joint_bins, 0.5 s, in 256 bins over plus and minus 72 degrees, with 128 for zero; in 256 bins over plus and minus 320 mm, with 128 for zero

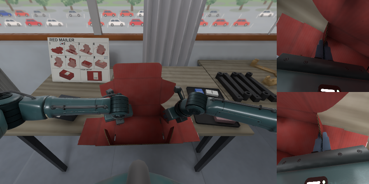R joints 64 49 -85 112 52 -57 44, 484 -138 54, 41 27 -87, 44 -89 -7, 2. L joints 72 27 -95 106 43 -89 100, 477 100 54, 45 18 -88, 30 -95 -4, 2. Torso joints 319. Base. Head 0 41. Camera 113 0 534, 75 0 -66, 0 -100 0

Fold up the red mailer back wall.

119 131 128 136 101 133 141 0 128 164 118 145 111 185 77 0 128 128 128 128 128 128
